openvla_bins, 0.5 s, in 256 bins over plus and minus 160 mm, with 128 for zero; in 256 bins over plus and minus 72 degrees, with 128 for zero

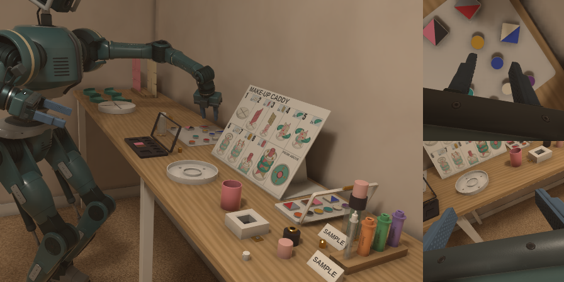R -390 -64 1039, 89 33 31, 20 32 -93, 110. L -7 -106 1698, 9 75 66, 93 18 -33, 46. Base. Camera 509, 7 -95 -31

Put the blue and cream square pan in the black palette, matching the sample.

128 128 128 128 128 128 255 157 140 156 130 120 125 106 128 128 128
